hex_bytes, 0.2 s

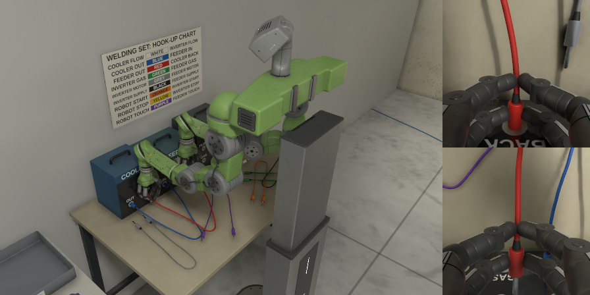R -148 1066 1493, 0 100 0, -67 0 -75, 0, tips 18 -7 147, 18 8 147, -18 12 146, -18 -13 145. L -318 1161 1410, 1 100 -1, -67 0 -74, 0, tips 19 8 147, 18 -7 147, -18 -13 145, -18 12 145. Base. Camera 1227, 0 53 85, 100 -1 0

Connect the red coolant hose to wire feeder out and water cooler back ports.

8087FF7FC800800800FFF800800800800800800800800800800800800800808803800800800FFF800800800800800800800800800800800800800800800
